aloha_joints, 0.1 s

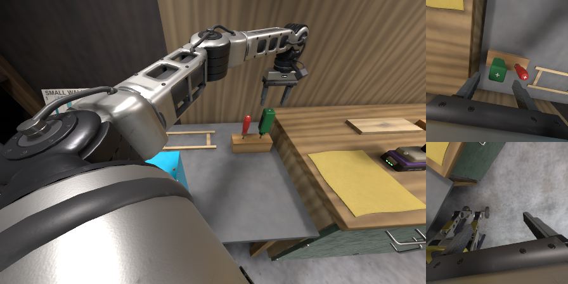R joints 106 73 -82 115 -76 109 29, 358 -330 338, 0 -1 -100, 26 -97 1, 110. L joints 99 28 -100 40 -81 92 -117, 607 305 265, 1 0 -100, -78 62 -1, 70. Torso joints 466. Base. Head 50 44. Camera 93 63 543, 46 55 -70, 77 -64 0
[1.725, 0.486, -1.741, 0.696, -1.408, 1.604, -2.039, 0.64, 1.845, 1.283, -1.436, 2.001, -1.331, 1.900, 0.502, 1.00, 0.466, 0.000, 0.000, 0.000, 0.871, 0.769]

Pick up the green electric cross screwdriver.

[1.711, 0.488, -1.741, 0.700, -1.411, 1.590, -2.037, 0.64, 1.845, 1.282, -1.436, 2.001, -1.331, 1.900, 0.502, 1.00, 0.466, 0.000, 0.000, 0.000, 0.871, 0.769]
